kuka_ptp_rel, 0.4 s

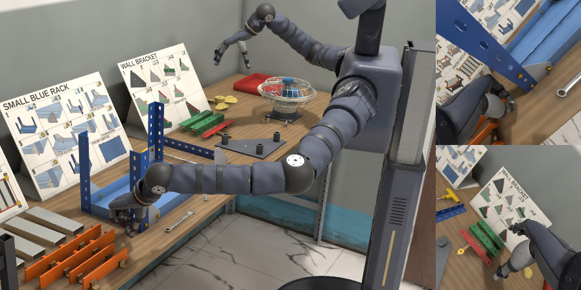R joints 65 64 -36 117 -112 96 -140, 507 -319 1060, 0 0 -100, 100 0 0, 96, tips 15 -12 123, 21 106 124, 4 106 125, -13 107 122, -28 104 102. L joints 48 66 -45 61 99 -56 -49, 588 542 832, 6 4 -100, -88 48 -3, 0, tips 15 -38 125, 16 -56 125, 6 -44 68, -10 -40 60, -21 -40 54. Torso joints 635. Base. Camera 123 1770 1638, 18 -90 -39, -97 -22 5

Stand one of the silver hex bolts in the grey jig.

L: PTP_REL {A1 1.25, A2 0.97, A3 0.28, A4 1.27, A5 -0.54, A6 -1.58, A7 1.42}
